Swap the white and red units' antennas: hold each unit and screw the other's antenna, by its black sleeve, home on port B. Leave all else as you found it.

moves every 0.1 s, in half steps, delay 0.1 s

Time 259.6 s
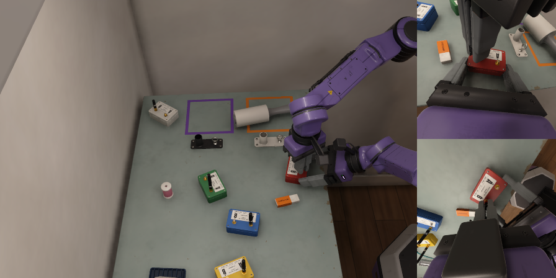C550 R541746423500600500592500539007e607684474 L543753428417551523526500596079e602673351

R500500500500638500500
R500500500500636500500
R500500500500638498500
R502500500500638498500
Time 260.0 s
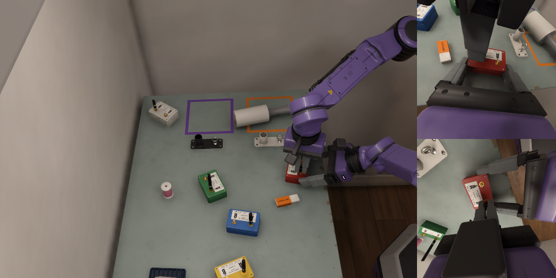C550 R541746423500600500591500458007e607683474 L543753428417551523526500596079e602673351

R502500500502638498500
R502500500502638500500
R500500500500638498500
R500500500500638498500
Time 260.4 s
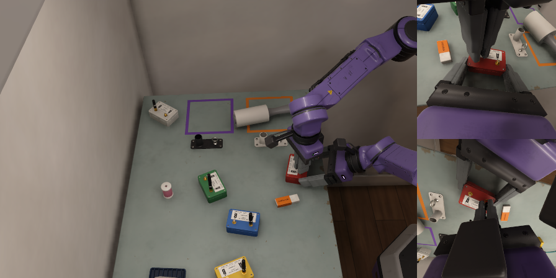C550 R541746423500600500530500405007e607684474 L543753428417551523526500596079e602673351

R500500500500638498500
R502500500502638500500
R502500500502638500500
R502500500500638498500
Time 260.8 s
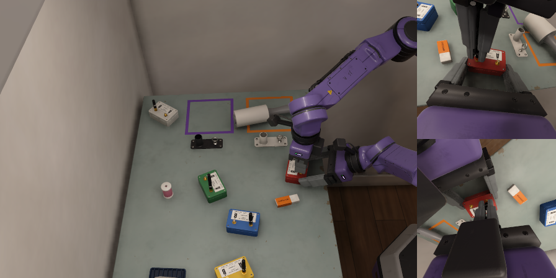C550 R541746423500600500449500414007e607684474 L543753428417551523526500596079e602673351

R502500500500638498500
R500500500500638498500
R500500500500638498500
R500500500500638500500
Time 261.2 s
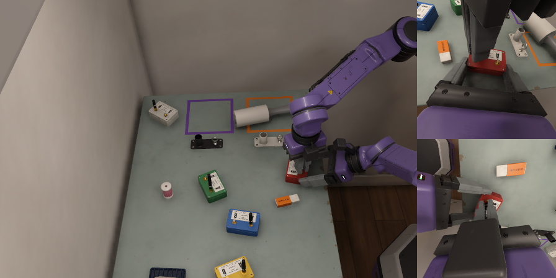C550 R541746423500600500402500480007e607684474 L543753428417551522526500597079e602673351

R500500500500630500500
R502500500500592500500
R502500500500548498500
hold
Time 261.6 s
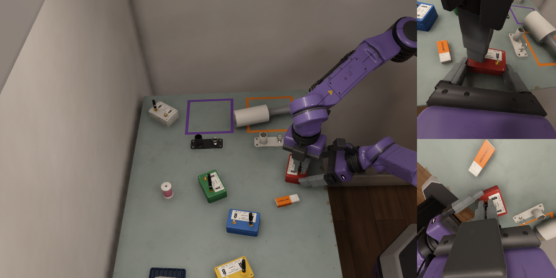C550 R541746423500600500415500552008e607685475 L543753428417551523527500596079e602673351

hold
hold
R500500500500500500510
R500500500500500500508
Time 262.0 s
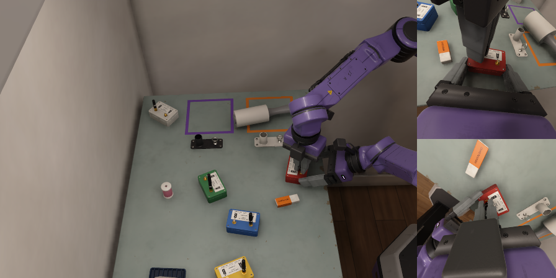C550 R541746423500600500418501558008e607685475 L543753428417551523526500596079e602673351

hold
hold
R500494500500494500500
R500482500500480500500
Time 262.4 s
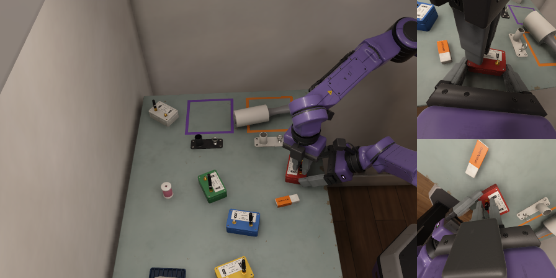C550 R541746423500600500418501558016e607685475 L543753428417551523526500596079e602673351

R500472500500468500500
R500468498500460500500
R502476498500466500500
R502484498
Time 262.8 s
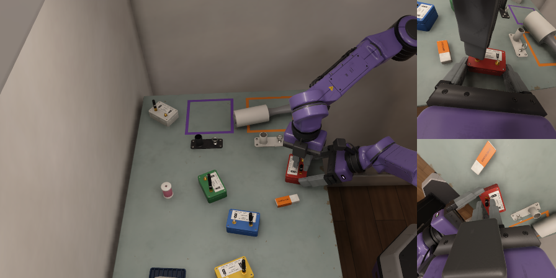C550 R541741423501600500409501542016e608683474 L543753428417551523526500596079e602673351

R504494500
R504498500500498500500
R504500500
hold
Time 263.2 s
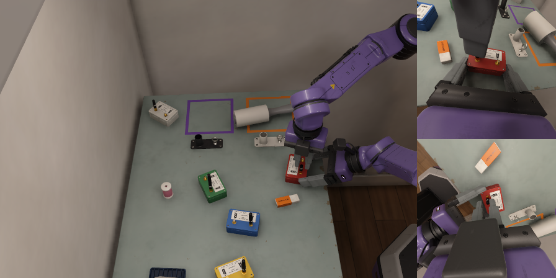C550 R542740423501600500407501536016e608682474 L543753428417551523526500596079e602673351

hold
hold
R500500500500500500484
hold
hold
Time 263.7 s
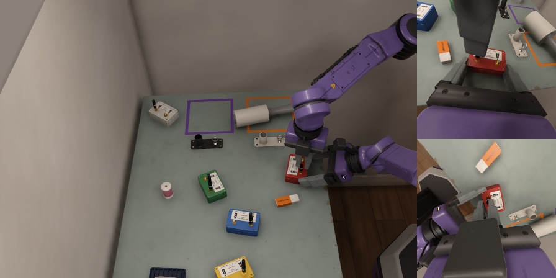C550 R542740423501600500407501536000e608682474 L543753428417551523526500596079e602673351

hold
R500502500
R500506500
R500510500
R500512500
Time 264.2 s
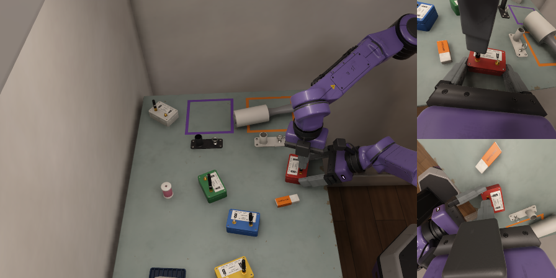C550 R542741423501600500407501536000e608682474 L543753428417551523526500596079e602673351

R500514500
R502516500
R502520500
R500524500
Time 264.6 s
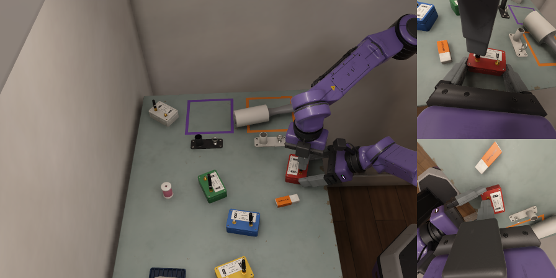C550 R542742423500600500407500536000e608683474 L543753428417551523526500596079e602673351

R500526500500506498500
R500526500500518498500
R500526500500532498500
R500526498500544498500
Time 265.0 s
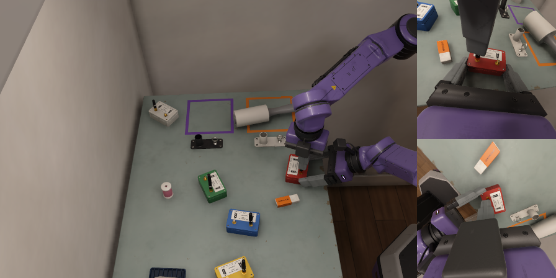C550 R542742423499600499409499542000e608683475 L543753428417551523526500596079e602673351

R500526498502550496500
R500526498502556496500
R500526500500548496500e495504494
R500526500 L500500500500498500500
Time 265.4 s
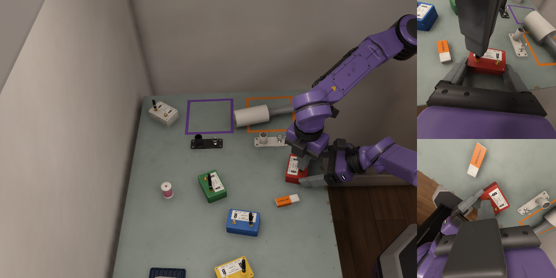C550 R542742422499600500425499566000e608683474 L543753428417551523527500596079e602673351

R500526500500514498500
hold
hold
hold
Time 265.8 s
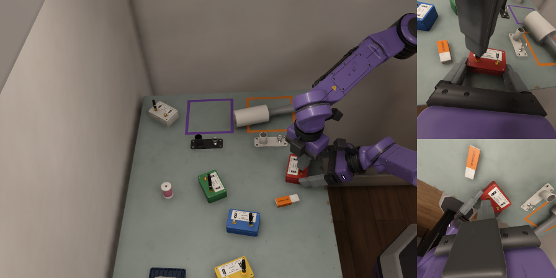C550 R542742422499600500432499573000e608682474 L543753428417551523526500596079e602673351

R500518500500500496500
R500510500 L498500500500500500515
R500500500
R500492500 L498498500
R500482500 L504492498
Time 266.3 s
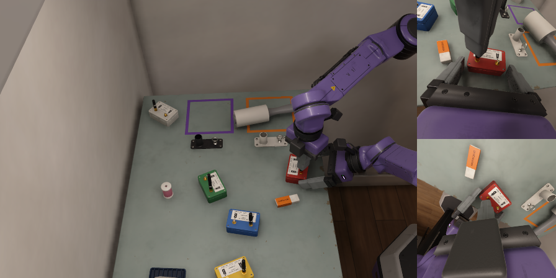C550 R542741422500600500432500573000e608682474 L543753428417551523526500596094e602673351

R500470500500500500540 L514482496
R502458500500500500540 L521468494
R500448500500500500540 L529456493
R500436500500500500533 L535440490e526458477
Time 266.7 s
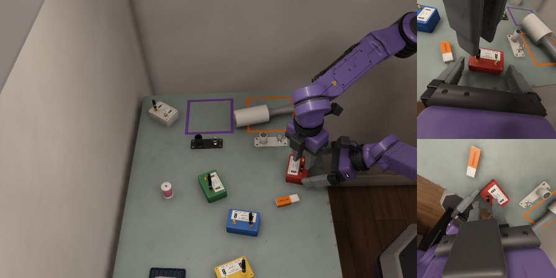C550 R542736422500600500432500573039e608680473 L546749427417551523526500596094e603670350

R500428500 L541426487e533450470
R500424500 L541414487e538446465
R500426500 L541412487e541446467
R500438500 L535422492e537454472
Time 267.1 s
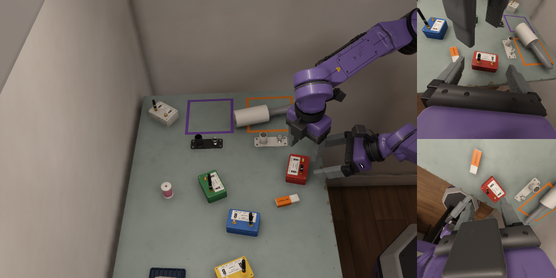C550 R541724423500600500432500573060e610675470 L553736425417551523526500596094e609662345

R500450500 L527436493e534464476
R500466500 L518452496e524476483
R500476500 L512466497
hold
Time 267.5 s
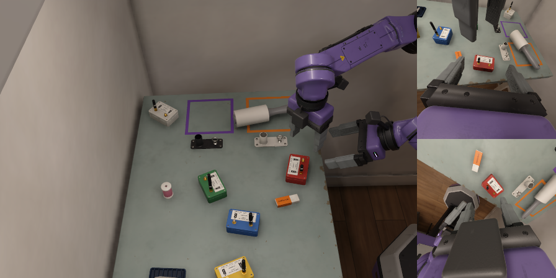C550 R542715422500600500432501573060e612672467 L557726424417551523526500596094e615655340

hold
R500500500
L500500500
hold
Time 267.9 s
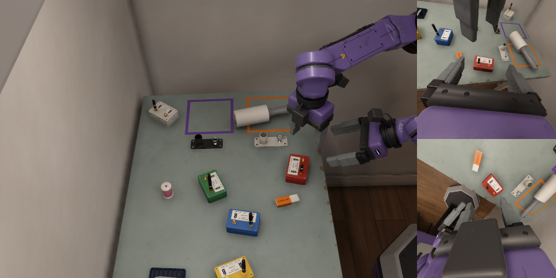C550 R542714423500600500432501573060e612672466 L558724424417551523526500596094e616654340

hold
hold
hold
hold
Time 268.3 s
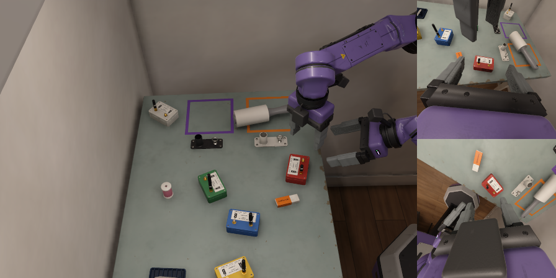C550 R542714422500600500432500573060e612672466 L558724424417551523526500596094e616654340

hold
hold
hold
hold
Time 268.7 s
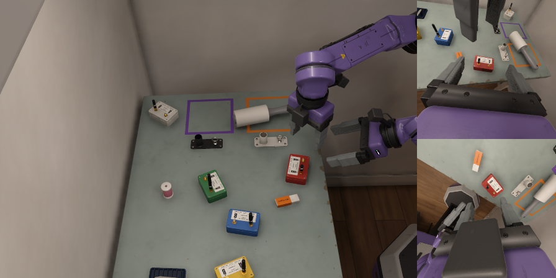C550 R542714422500600500432500573060e612672466 L558724424417551523526500596094e616654340

done
